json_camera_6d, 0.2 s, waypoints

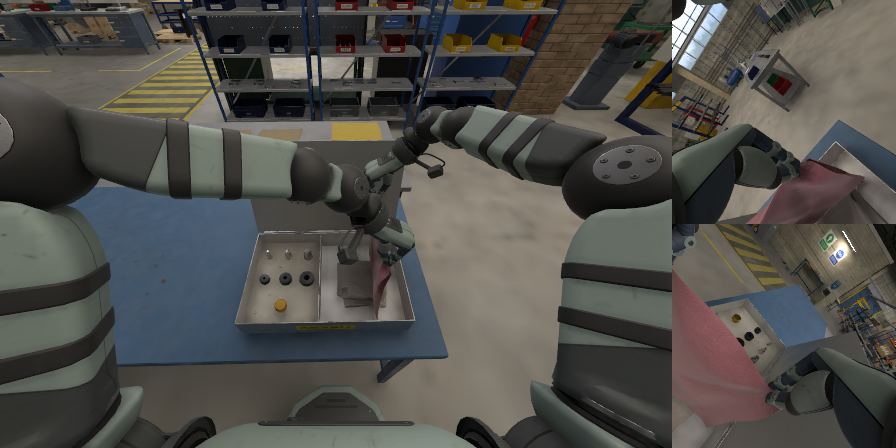R 101 -75 580, 0 65 76, -100 2 -1, 0, tips 13 30 106, 19 40 105, 6 42 105, -8 36 47. L 108 72 453, 0 65 76, -100 1 -2, 0, tips 12 -34 105, 19 -38 104, 3 -42 106, -8 -36 47. Base. Head 0 49. Camera 685, 0 -66 -75
{"right": {"position": [0.101, -0.075, 0.580], "rotation": [0.021, 0.758, -0.651, -1.000, 0.017, -0.012], "gripper": 0.000, "thumb": [0.013, 0.030, 0.106], "index": [0.019, 0.040, 0.105], "middle": [0.006, 0.042, 0.105], "ring": [-0.008, 0.036, 0.047]}, "left": {"position": [0.108, 0.072, 0.453], "rotation": [0.022, 0.757, -0.653, -1.000, 0.014, -0.018], "gripper": 0.000, "thumb": [0.012, -0.034, 0.105], "index": [0.019, -0.038, 0.104], "middle": [0.003, -0.042, 0.106], "ring": [-0.008, -0.036, 0.047]}, "base": [0.000, 0.000, 0.000], "head": [0.001, 0.849]}

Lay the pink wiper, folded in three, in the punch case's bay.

{"right": {"position": [0.081, -0.055, 0.605], "rotation": [-0.007, 0.760, -0.649, -1.000, -0.008, 0.001], "gripper": 0.001, "thumb": [0.014, 0.047, 0.100], "index": [0.018, 0.034, 0.102], "middle": [0.005, 0.035, 0.102], "ring": [-0.008, 0.035, 0.048]}, "left": {"position": [0.089, 0.092, 0.477], "rotation": [0.001, 0.751, -0.660, -1.000, -0.002, -0.003], "gripper": 0.000, "thumb": [0.013, -0.046, 0.100], "index": [0.018, -0.035, 0.103], "middle": [0.004, -0.034, 0.102], "ring": [-0.008, -0.036, 0.047]}, "base": [0.000, 0.001, -0.001], "head": [0.001, 0.849]}
